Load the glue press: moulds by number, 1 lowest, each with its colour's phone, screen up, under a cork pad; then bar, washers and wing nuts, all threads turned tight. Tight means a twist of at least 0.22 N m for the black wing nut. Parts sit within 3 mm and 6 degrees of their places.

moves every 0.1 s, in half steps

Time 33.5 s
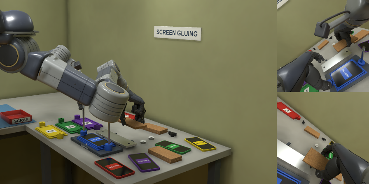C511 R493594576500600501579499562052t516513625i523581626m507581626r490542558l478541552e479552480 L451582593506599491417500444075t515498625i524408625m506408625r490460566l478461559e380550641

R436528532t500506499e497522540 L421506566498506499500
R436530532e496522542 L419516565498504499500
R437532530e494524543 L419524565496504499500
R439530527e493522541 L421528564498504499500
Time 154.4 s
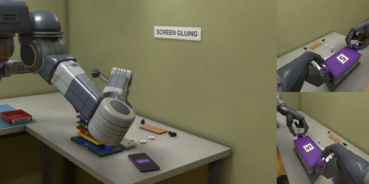C511 R475588559462591515538501592031t514524625i524570625m506570626r490540566l479539559e484557449 L444588598517590459408500462031t515476624i524431625m507430625r490460566l479461559e337555633

R509474494t501492500i500508500m500508500 L495462522502498501500t500508500i500491500m500492500
R511470493500502498500t501484500i500516500m500516500 L501462529505496505500t500516500i500483500m500484500e512462526
R519472491497510495500t500478500i500521500m500521500 L518470539508492506500
R530482487492520492500 L538486555510488506500
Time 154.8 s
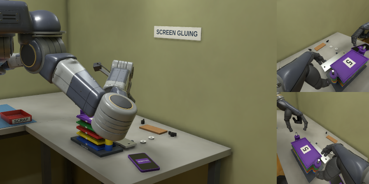C511 R478582557465592515543501590067t515506625i524588625m507588626r490540566l479539560e486553449 L446581606515592464410498457060t515490625i524415625m507416625r490460566l479461559e339548638

R540496480491526490500 L560502562512488507500
R546508477489528490500 L579516561514488507500e588486532
R547520472489528490500 L589526553514486507500e599488528
R544528471489528488500 L596530541512486507500e607496517
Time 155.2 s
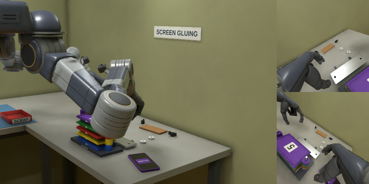C511 R489585552475596514561504579077t514500625i524592625m506592626r490540566l479539560e485551447 L464585620513596474414497449064t515492624i524414625m507414625r490460566l479461559e357545645

R536532471491528488500 L599532528512486507500e615494509
R532534470491528488500 L603532516514488507500
R527536469489528490500 L606532512514488507500
R525536469489526490500 L607530507514488505500
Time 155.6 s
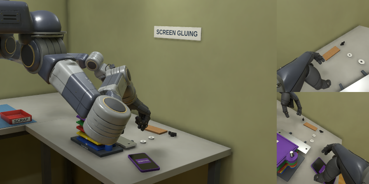C511 R497593545486598511577504564077t515500625i524592625m506592626r490540566l479539560e481554445 L487592624509598483419497441064t515492624i524414625m507414625r490460566l479461559e383544645

R524538470489526488500e487514499 L605532508514488505500e617492466
R525538469489526488500e490514500 L603532510512488505500e615488456
R526538471491526490500 L602534514514486505500e612488444
R526540473489526490500 L599540519514486507500
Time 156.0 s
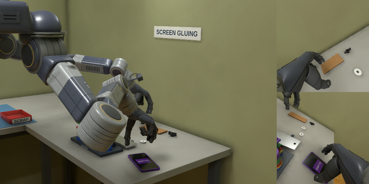C511 R503602539495600506588502547077t515500625i524592625m506592626r490540566l479539560e478558444 L510600627504600493426499433064t515492624i524414625m507414625r490460566l479461559e408542635

R522538480489524490500 L581544520514488507500
R512538489492520492500 L553546516512488505500
R503534495494514493500 L528544512509492502500
R498526499 L508538506506496501500
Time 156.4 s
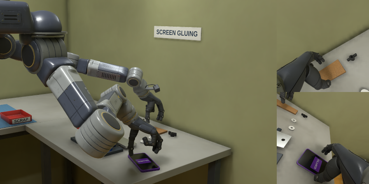C511 R507610536501600501594499535077t515500625i524592625m506592626r490540566l479539560e476564447 L521609630500600500430500428064t515492624i524414625m507414625r490460566l479461559e423543621

R496516501 L497528503
hold
hold
L498500500
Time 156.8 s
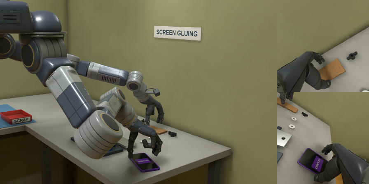C511 R506612536501600500594499535077t515500625i524592625m506592626r490540566l479539560e476564448 L520612630501600501431501428064t515492624i524414625m507414625r490460566l479461559e424544620

hold
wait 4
L496496501
hold
L496498501
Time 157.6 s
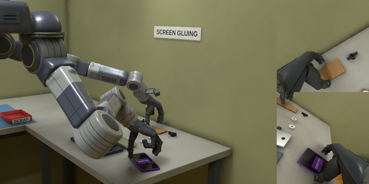C511 R506612537501600500593499535077t515500625i524592625m506592626r490540566l479539560e476564448 L520612631501600501431501428064t515492624i524414625m507414625r490460566l479461559e424544620

hold
hold
R498518500500502500500 L494514501500502500500
R498536500 L492528502500504500500
R496538501500502500500e495508503 L494528501
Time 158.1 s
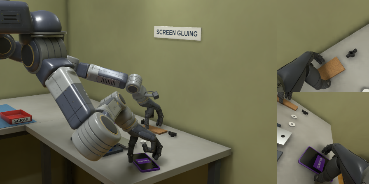C511 R506617537501600500594499534077t515500625i524592625m506592626r490540566l479539560e475566448 L520616631500600501429501429064t515492624i524414625m507414625r490460566l479461559e423546619

R496530499t500503500i500495500m500496500 L496520501t500495500i500504500m500504500
R498520499i500494500m500495500 L498512499i500505500m500505500
R498520499t501504500m500495500 L498506499t500495500i500505500m500505500
Rt501505500i500499500 L500504500t500495500i500505500m500505500
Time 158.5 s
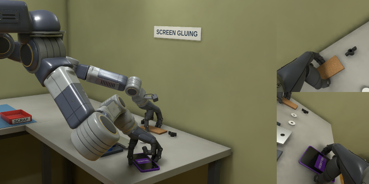C511 R507618537501600501594499534075t514499624i524587625m506591625r490540566l479539560e474566448 L519618631501600501429501429056t515489624i524419625m507419625r490460566l479461559e424547618

Rt501506500m500495500 Li500505500m500505500
Rt501507500 Lt499500500i500505500m500505500
Rt501508500 Lt500498500i499500500m500501500
Rt501508501m500499501 L498504500t501493500i499501500m500502500r500500499l500500499
Lt501488499i499503500m500503499r500500497l501500497
R498518499 Lt501487499i500505500m500505499
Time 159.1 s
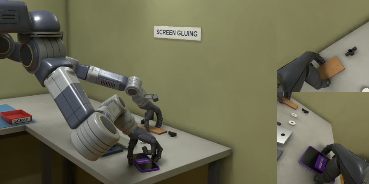C511 R506618537501600501594499534075t514500624i524588625m506592625r490540566l479539560e475566448 L520618631501600501429501429053t515489624i523421625m507421625r490460565l479461558e424547618

R498516499 Lt501486499i500506500m499506499r500500497
R498512499 Li500506499r500500497l501499497
R498510499t501507501i500497501m500497501l500500499 L500500500m499507499
R498506499t501511501i500495500m500495500r500500498l500501498 Li500506499m500506499r500500497
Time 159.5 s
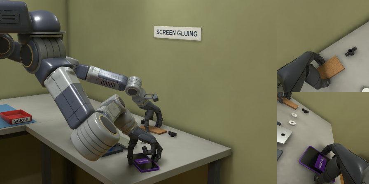C511 R506618537501600501594499534075t514500624i524588625m506592625r490540566l479539560e475566448 L520618631500600501429501429052t515489624i524422625m506422625r490460561l479460555e424547618

R498504499t501515501i500493500m500493500r500500497l501500497 L498496500r500500497l500500498
R498502499l501501497 L498494500
R498498499t501514500i500494500m500496500r500500497 L498492500
R498494499i499493500r500500497l501500497 L498490500r499499498l500499498
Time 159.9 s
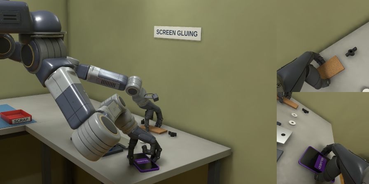C511 R506618537500600500594500534067t514504625i524586625m506587625r490540563l479540556e475566448 L520617631500600501429501429052t515488624i524422625m506422625r491460559l479460553e424547619

R500490498m500497500l500500498 L498488500
R498480499i499492500r500500497l500500498 L496484499
R496472499l500500498 L496480499t500487499r500498499l500499499e501486506
R496466501r500501497l500501498 L496476501
